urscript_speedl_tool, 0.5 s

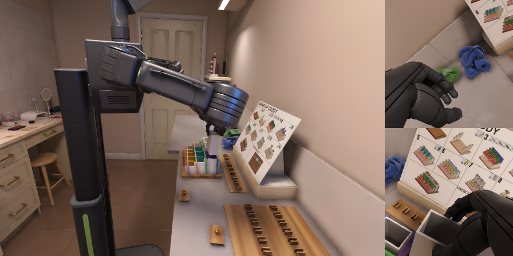R 115 283 821, -3 94 34, 100 0 9, 36, tips 11 13 104, 19 61 105, 5 62 105, -9 35 47, -18 35 43. L -11 173 1191, 0 100 0, -98 0 -22, 13, tips 13 -26 105, 20 -52 105, 5 -52 105, -9 -34 55, -18 -32 50. Base. Camera 497, 1 30 95, 100 -4 0

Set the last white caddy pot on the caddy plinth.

speedl(in_tool([0.005, -0.002, 0.013, -0.01, 0.00, 0.03]), a=5) # right
rq_move(188) # right
set_thumb([0.004, 0.000, 0.002]) # right
set_index([0.000, 0.000, 0.000]) # right
set_middle([0.000, 0.000, 0.000]) # right
set_ring([0.000, 0.000, 0.000]) # right
set_little([0.000, 0.000, 0.000]) # right
speedl(in_tool([0.001, 0.001, -0.001, 0.00, 0.00, 0.00]), a=5) # left
rq_move(212) # left
set_thumb([0.000, 0.000, 0.000]) # left
set_index([0.000, 0.000, 0.000]) # left
set_middle([0.000, 0.000, 0.000]) # left
set_ring([0.000, 0.000, 0.000]) # left
set_little([0.000, 0.000, 0.000]) # left
set_base([0.000, 0.000, 0.000])
